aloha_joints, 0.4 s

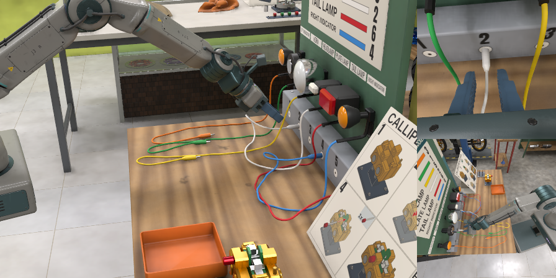R joints 15 50 8 78 -58 11 -124, 822 -148 77, 69 -20 -69, -26 -96 2, 26. Torso joints 467. Camera 129 -1277 639, 36 83 -43, 91 -41 -3
[0.256, 0.872, 0.147, 1.356, -1.014, 0.195, -2.159, 0.23, 0.467]

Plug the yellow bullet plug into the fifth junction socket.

[-0.053, 0.641, -0.308, 1.763, -1.044, -0.078, -1.938, 0.23, 0.467]
